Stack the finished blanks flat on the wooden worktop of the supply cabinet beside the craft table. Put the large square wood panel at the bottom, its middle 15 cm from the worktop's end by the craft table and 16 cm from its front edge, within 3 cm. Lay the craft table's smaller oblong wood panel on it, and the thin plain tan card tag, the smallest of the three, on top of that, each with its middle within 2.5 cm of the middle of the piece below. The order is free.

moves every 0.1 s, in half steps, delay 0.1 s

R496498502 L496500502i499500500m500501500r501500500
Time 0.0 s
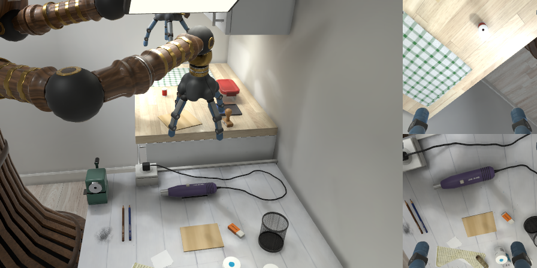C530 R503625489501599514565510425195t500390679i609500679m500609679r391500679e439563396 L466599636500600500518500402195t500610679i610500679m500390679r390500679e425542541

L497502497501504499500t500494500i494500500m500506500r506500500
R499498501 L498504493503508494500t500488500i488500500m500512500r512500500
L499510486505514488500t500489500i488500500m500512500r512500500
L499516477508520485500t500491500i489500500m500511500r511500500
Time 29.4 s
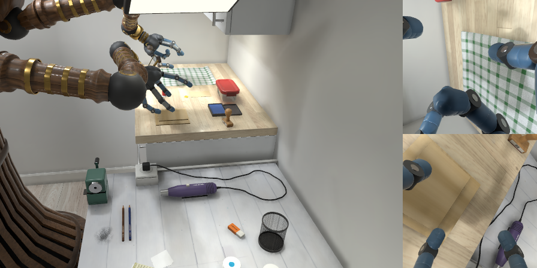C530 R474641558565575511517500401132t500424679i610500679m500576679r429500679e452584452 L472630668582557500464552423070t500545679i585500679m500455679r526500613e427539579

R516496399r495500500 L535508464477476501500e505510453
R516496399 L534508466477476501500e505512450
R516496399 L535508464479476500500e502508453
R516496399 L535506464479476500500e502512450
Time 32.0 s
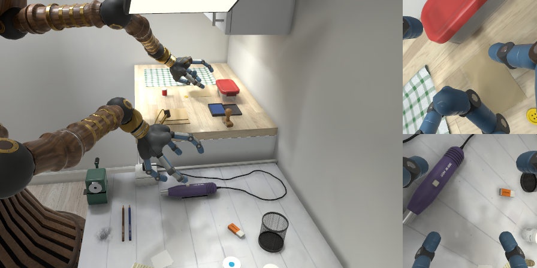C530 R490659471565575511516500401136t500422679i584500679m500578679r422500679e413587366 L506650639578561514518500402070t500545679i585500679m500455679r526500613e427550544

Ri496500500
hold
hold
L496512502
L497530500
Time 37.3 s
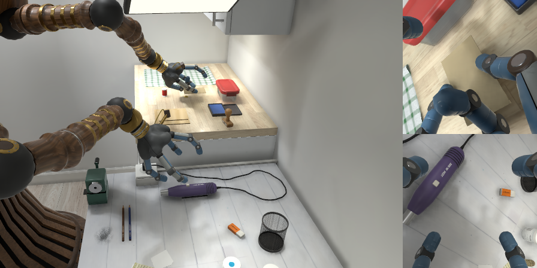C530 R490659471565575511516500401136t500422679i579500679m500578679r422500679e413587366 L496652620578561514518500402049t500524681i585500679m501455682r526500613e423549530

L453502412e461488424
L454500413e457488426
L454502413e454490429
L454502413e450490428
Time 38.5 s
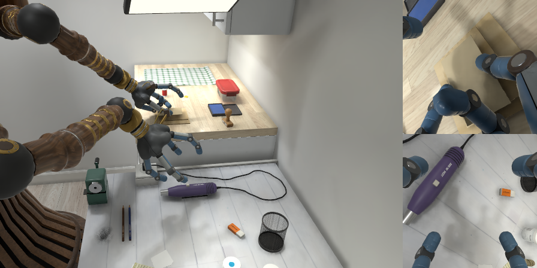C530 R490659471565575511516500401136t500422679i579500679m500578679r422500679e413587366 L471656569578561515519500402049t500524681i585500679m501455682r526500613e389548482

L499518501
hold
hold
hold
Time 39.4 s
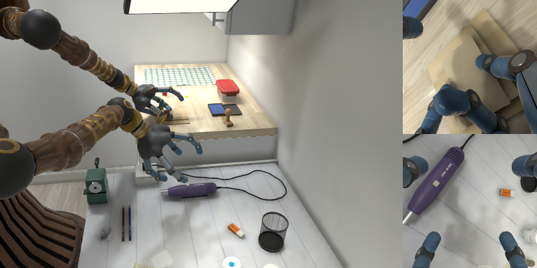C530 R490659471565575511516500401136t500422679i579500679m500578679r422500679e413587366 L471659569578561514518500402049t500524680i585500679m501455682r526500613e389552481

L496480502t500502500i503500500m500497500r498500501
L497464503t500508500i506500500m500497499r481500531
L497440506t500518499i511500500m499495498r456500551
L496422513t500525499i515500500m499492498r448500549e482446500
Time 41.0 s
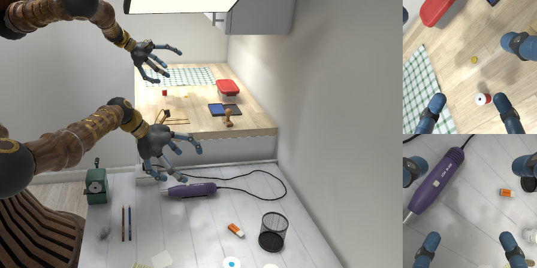C530 R490659471565575511516500401136t500422679i579500679m500578679r422500679e413587366 L464625613577562514518500402107t500563679i603500679m500436679r437500679e409537509

Li496500500
Li496500500
L497500503i496500500
Li495500500
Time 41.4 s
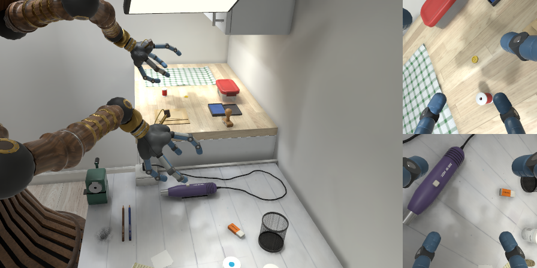C530 R490659471565575511516500401136t500422679i579500679m500578679r422500679e413587366 L464625613578561515518500402107t500563679i598500679m500436679r437500679e410536510

Li495500500
Li496500500
Li496500500
Li496500500
Li495500500
Li495500500
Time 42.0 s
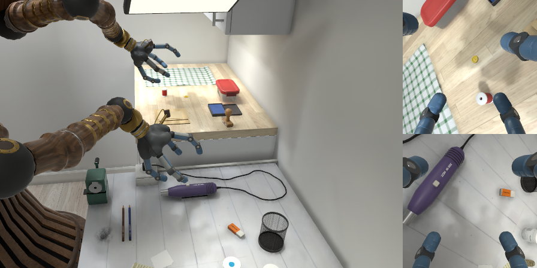C530 R490659471565575511516500401136t500422679i579500679m500578679r422500679e413587366 L464625613578561515518500402107t500563679i590500679m500436679r437500679e410536510

Li495500500
Li495500500
Li495500500
Li495500500
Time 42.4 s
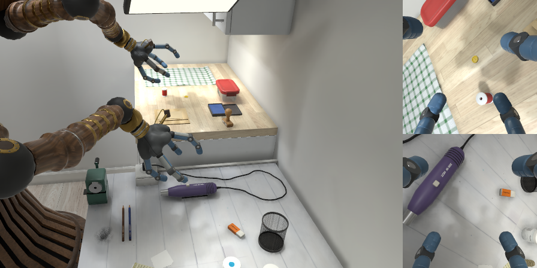C530 R490659471565575511516500401136t500422679i579500679m500578679r422500679e413587366 L464625613578561515518500402107t500563679i584500678m500436679r437500679e410536510

Li495500500
Li495500500
Li495500500
Li495500500
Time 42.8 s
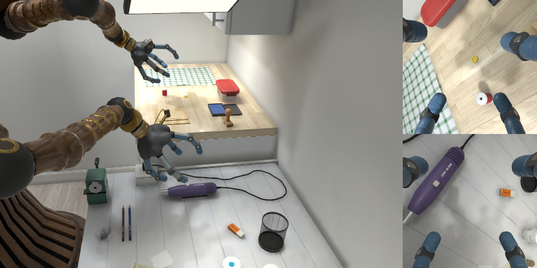C530 R490659471565575511516500401136t500422679i579500679m500578679r422500679e413587366 L464625613578561514518500402107t500563679i579500678m500436679r437500679e410536510

Li495500500
Li495500500
Li495500500
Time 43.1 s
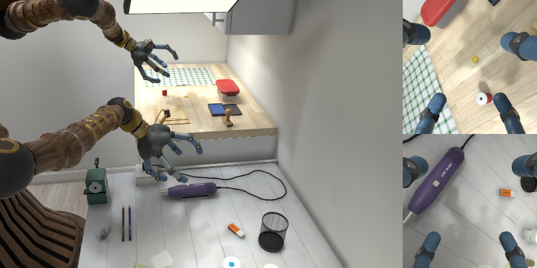C530 R490659471565575511516500401136t500422679i579500679m500578679r422500679e413587366 L464625613578561515518500402107t500563679i574500678m500436679r437500679e410536510

Li495500500
Li495500500
Li495500500
Li495500500
Li495500500
done
